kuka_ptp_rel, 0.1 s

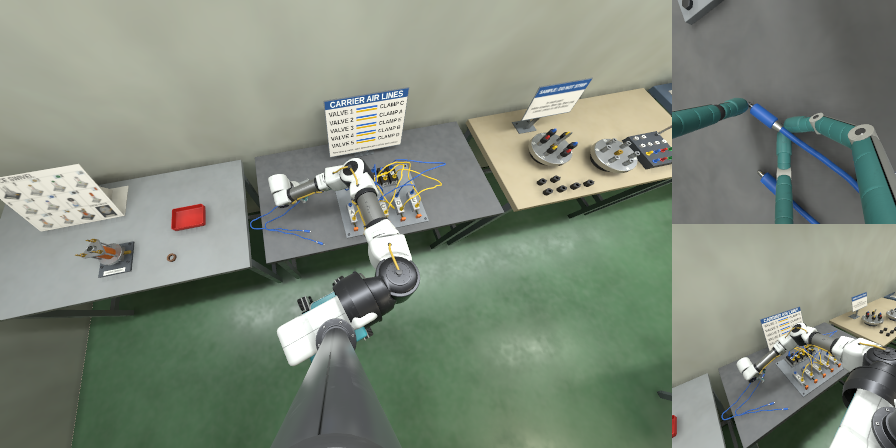R joints 80 19 -117 82 66 -78 -37, 641 -165 17, 15 -39 -91, -33 85 -42, 28, tips 0 -47 200, 6 3 199, -6 4 200. Torso joints 500. Base. Head -28 69. Camera 27 -33 1139, 32 -16 -93, -46 -89 0

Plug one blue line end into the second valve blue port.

PTP_REL {A1 -0.64, A2 -2.31, A3 -1.58, A4 -1.44, A5 -1.32, A6 -2.38, A7 1.71}
GRIP(26.7)
